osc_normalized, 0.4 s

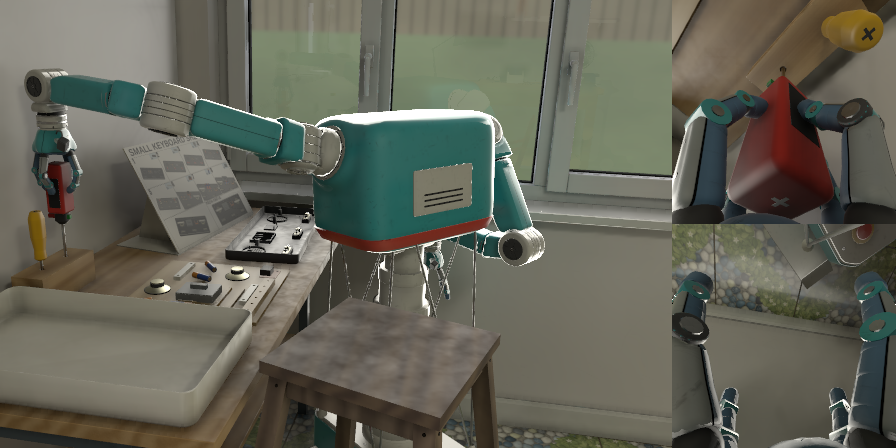R 152 -253 553, -2 2 -100, 99 13 -2, 126, tips 0 -73 123, 72 0 123, 0 72 123, -72 0 123. L 315 730 956, 0 0 -100, -67 74 0, 35, tips 0 23 122, 25 0 122, 0 -25 122, -23 0 122. Base. Camera -1111 1072 1291, 76 -58 -29, -60 -80 3

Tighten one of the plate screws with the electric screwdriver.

[0.000, 0.000, 0.000, 0.000, 0.000, 0.000, -1.00, 0.000, 0.000, 0.000, 0.000, 0.000, 0.000, 0.000, 0.000, 0.000, 0.000, 0.000, 0.000, -0.002, 0.000, 0.218, 0.000, 0.000, 0.000, 0.68, 0.000, -0.026, -0.038, -0.027, 0.000, -0.051, 0.000, 0.026, -0.056, 0.020, 0.000, -0.056, 0.000, 0.000, 0.000]
